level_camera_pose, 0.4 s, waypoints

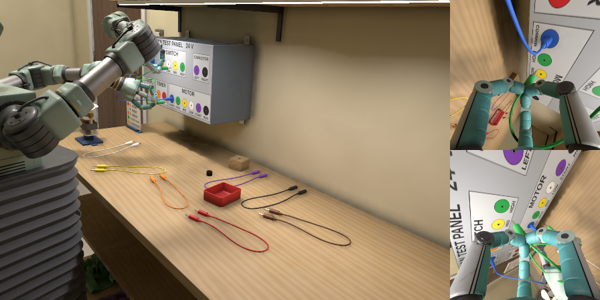R -239 175 1489, 51 63 59, -61 75 -27, 1, tips 0 -6 130, 9 4 133, -9 4 133. L -256 313 1511, 85 47 24, 16 -66 73, 1, tips 0 6 129, 9 -4 132, -9 -4 132. Base. Camera 533, 2 31 95, 100 -5 0
R440544622551563559439575473001t500500500i500500500m500500500 L436578628585547524516434573001t500500500i500500500m500500500 B500500500

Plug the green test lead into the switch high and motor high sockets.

R447543628551562559440575473000t500504498i489495492m511495492 L443578633585546524515433573000t500494496i486506489m513506490
